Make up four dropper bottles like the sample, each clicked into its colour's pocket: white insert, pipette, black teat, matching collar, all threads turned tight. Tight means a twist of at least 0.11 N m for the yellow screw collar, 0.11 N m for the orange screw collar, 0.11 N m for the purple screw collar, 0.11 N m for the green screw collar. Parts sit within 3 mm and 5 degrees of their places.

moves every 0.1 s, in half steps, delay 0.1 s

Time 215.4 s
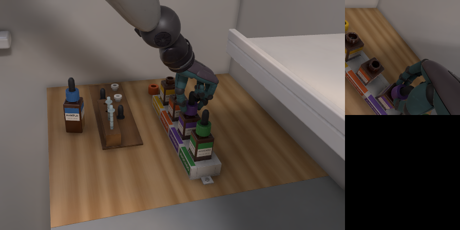C533 R517609427499600500584501554024t514526624i524565625m506566625r490540559l479539553e442494380

R496500497498586498500
R496500497498584500500e417530718
R496500499498592500500t501513497r499501499l500501499e411562715
R496500497498604500500
R498500498496620499500e410634698
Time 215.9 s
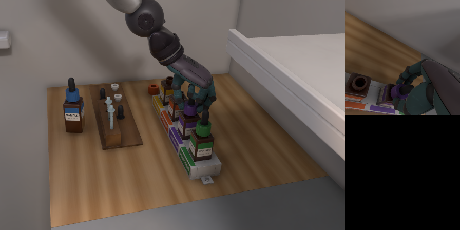C533 R517609427499600502600501497024t516527624i524566625m506566625r490541557l479541552e429494421

R498498500496632499500r500502499
R498498502496642499500
R496498501496648499500
R496498501496650501500
R496500501498650502500
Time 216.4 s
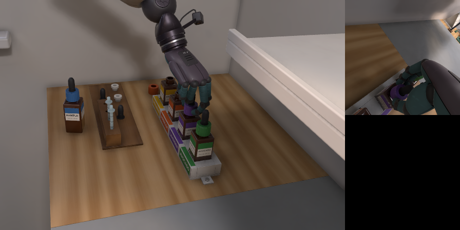C533 R518609426500600501560501420025t516525624i524565625m506565625r490543556l478541551e418521451

R494500501498632502500t500509498i499496499m500496499
R494500501498588502500t501501500i500499500m500499500
Rt501498500i500502500m500501500
R496498501500512502500t501496500i500504500m500503500
R496498499502484502500t500494500i500508500m500507500r500499501l500499501
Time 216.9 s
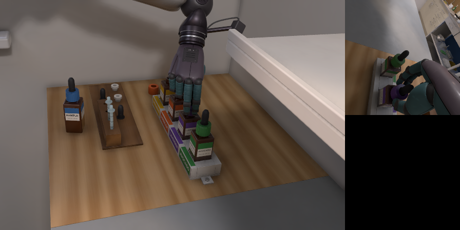C533 R517609426501600499486499401027t515524624i524566626m506567626r490543556l478541551e432536445

R498500500502442502500t500495500i500508500m500507499r500499502l501498503
R498498498500402500500t500498500i500504500m500504499r500498506l501498505
R496498499500376500500r500499504
R494498499498364500500r500497504
R494498497498362500500r500498503l500500502
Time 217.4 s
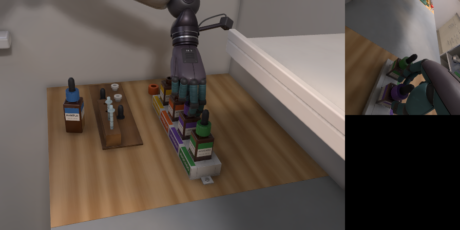C533 R517609427500600501526501403039t515519624i524574626m506574625r490541561l479539555e423529450

R496500497498360498500r500499503
R496500497500362498500r500500502l500500502
R496500497500368498500r500500502l500500502
R498498500500384498500r500500502
R500494502501398496500r500501501l500500502
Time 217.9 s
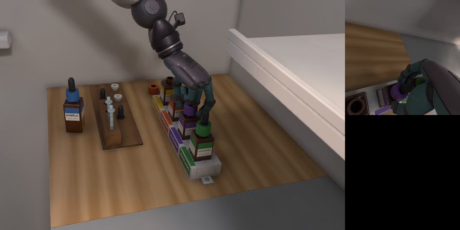C533 R517610426498600500593502463039t515520624i524574626m506574625r490539564l478539558e421504439

R499492504503408496500r500501501
R499490504503412496500
R502490502502414498500
R502488502503414496500e566514288
R504490501502406498500e560542287
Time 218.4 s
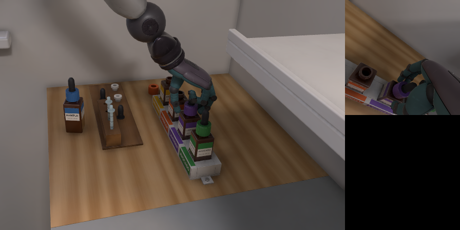C533 R516611427499600499596502528039t515520624i524574626m506574625r490540566l478539560e437491400

R502490500504394499500e556574290
R504490499504380499500
R505488497506370499500
R505488493506386499500t500505500i500494500m500496500
R503490492504424499500
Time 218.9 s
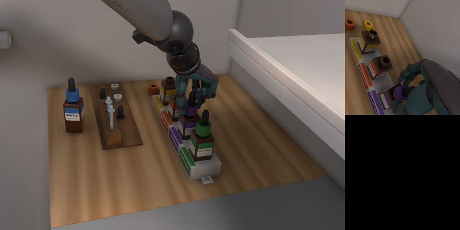C533 R516610427499600498552502585039t515520624i524574626m506574625r490540566l478539560e448505362

R501494494504464499500i500494500m500496500
Rt499504500i500494500m500496500
Rt499504500i500494500m500496500
Rt500499500i500494500m500496501
Ri499499499m500496500
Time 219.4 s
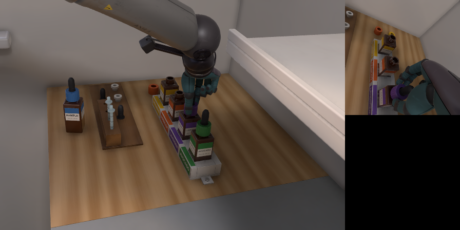C533 R517609427500600500522500597027t515524625i524565626m506568625r490540566l478539560e451515355

Rt500505499i499496499m500499500l501500499
R496498497500504500500t500512497i499494498m500498498r500500498l501500498
R496498497500538500500t501520495i499490497m500495497r500500497l501500497
R496500499498580500500t502524493i498487496m499491496
R496500501498610500500r500500497l501500497
R496500501498622500500m499490497r500500497
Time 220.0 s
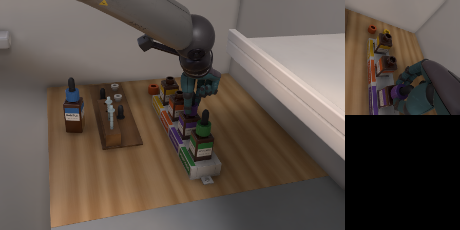C533 R517610427499600500538500593024t515526624i525564626m506566625r490540563l479539557e449510357

R496500497500616498500m500491497l500500498
R496500497500606498500r500500497l500500498
R497500495500594498500
R497500495498588498500t505522494i498487496r500501497l500501498
R497498495498588500500e420512726
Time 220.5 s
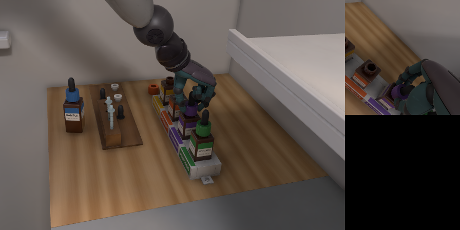C533 R517610427499600501592500540023t513527624i524564626m506566625r491540559l479539554e440492390

R496498497498588500500
R496500497498592500500m500490496r499501499l500501498e410568708
R496500497496602499500
R498498498496616499500
R498498500496630499500r500501499l500501499
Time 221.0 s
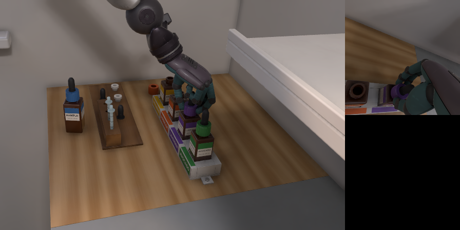C533 R517610427499600502598501479023t515527624i525564626m506566624r490541557l478541552e424498431

R498498502496636499500
R496498501496640499500
R496498499496640499500t505519494i497489496m499492497r500501499
R494498499498640500500t509521494i497488496m499490497
R492498497498634502500t512522493m499489496
